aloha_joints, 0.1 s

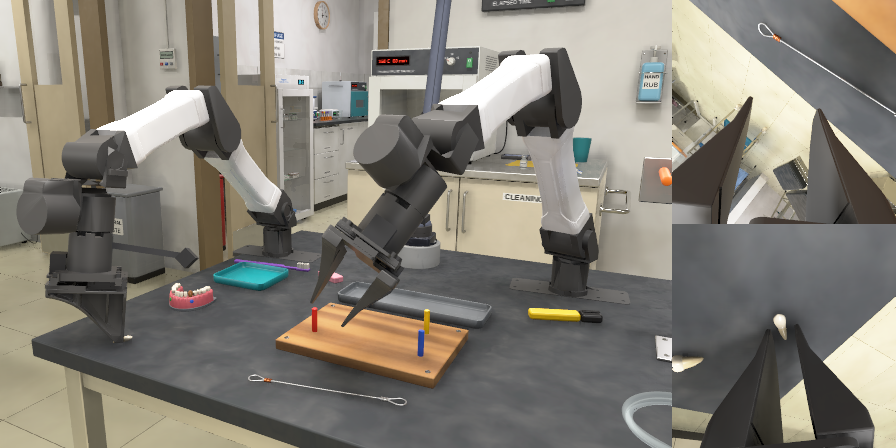R joints -2 49 60 61 90 45, 547 -288 14, 19 -1 -98, 72 68 13, 17. L joints 24 31 81 29 78 39, 519 30 94, 48 -44 -75, -4 85 -52, 44. Camera 1102 282 348, -90 -38 -23, -39 92 0
[0.413, 0.542, 1.407, 0.503, 1.357, 0.672, 0.59, -0.039, 0.849, 1.040, 1.058, 1.574, 0.780, 0.22]

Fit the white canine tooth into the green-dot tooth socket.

[0.413, 0.542, 1.407, 0.503, 1.357, 0.672, 0.59, -0.039, 0.849, 1.040, 1.060, 1.575, 0.779, 0.17]
